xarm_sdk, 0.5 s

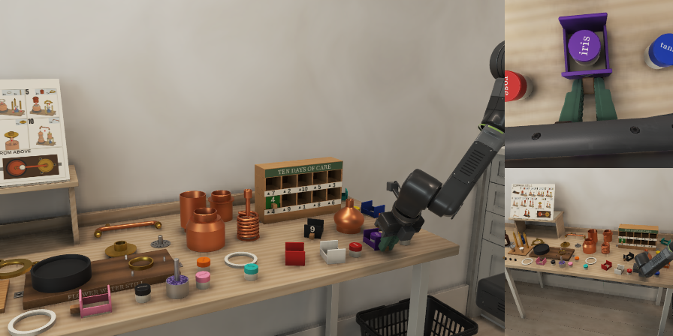R 284 351 21, 50 -6 -86, -11 -99 0, 13. Base. Camera -592 1153 506, 89 -40 -23, -42 -91 0
arm.set_servo_cartesian([283.9, 350.5, 20.7, 179.8, -30.2, -6.0])
arm.set_gripper_position(98)
base.move(0.0, 0.0, 0.0)

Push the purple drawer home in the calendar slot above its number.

arm.set_servo_cartesian([340.1, 393.5, 114.0, 180.3, -29.9, -5.0])
arm.set_gripper_position(3)
base.move(0.0, 0.2, 0.0)
